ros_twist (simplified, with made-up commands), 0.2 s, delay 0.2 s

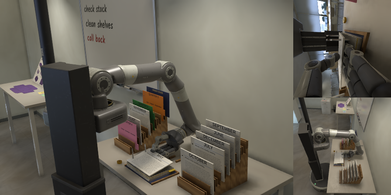R 367 -47 59, -93 23 -28, 27 -6 -96, 6, tips 0 -19 173, 30 11 189, 0 10 189, -30 10 189. Base. Camera -889 -1152 861, 71 64 -28, 66 -75 -6

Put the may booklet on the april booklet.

twist: {linear: {x: 0.012, y: -0.017, z: 0.001}, angular: {x: 0.00, y: 0.00, z: 0.00}}
gripper: {position: 0.003}
thumb: {thumb_x: 0.000, thumb_y: 0.000, thumb_z: 0.000}
index: {index_x: 0.000, index_y: 0.000, index_z: 0.000}
middle: {middle_x: 0.000, middle_y: 0.000, middle_z: 0.000}
ring: {ring_x: 0.000, ring_y: 0.000, ring_z: 0.000}
cmd_vel: {linear: {x: 0.000, y: 0.000}, angular: {z: 0.00}}
